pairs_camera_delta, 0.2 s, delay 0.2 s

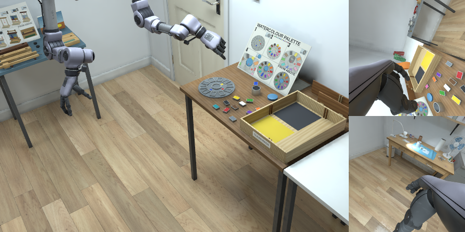R -427 -49 1779, 41 74 53, -71 63 -32, 96, tips 15 -12 123, 26 105 124, 5 106 125, -16 106 122, -40 102 103. L 237 -313 2005, 62 47 63, -48 -41 78, 33, tips 15 -13 124, 23 -80 125, 5 -43 74, -11 -40 66, -27 -38 60. Base. Camera 1307, -8 -79 -61

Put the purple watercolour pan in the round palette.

R: position x=+0 y=+0 z=-2 rotation rx=+0.0 ry=+0.0 rz=-0.1 thumb thumb_x=+0 thumb_y=+0 thumb_z=+0 index index_x=+0 index_y=+0 index_z=+0 middle middle_x=+0 middle_y=+0 middle_z=+0 ring ring_x=+0 ring_y=+0 ring_z=+0 little little_x=+0 little_y=+0 little_z=+0 | L: position x=+0 y=+0 z=-2 rotation rx=+0.0 ry=+0.0 rz=-0.1 grip=+1 thumb thumb_x=+0 thumb_y=+0 thumb_z=+0 index index_x=+1 index_y=+0 index_z=+0 middle middle_x=+0 middle_y=+0 middle_z=+0 ring ring_x=+0 ring_y=+0 ring_z=-1 little little_x=+0 little_y=-1 little_z=+0 | base forward=+99 left=-73 turn_left=+6.6
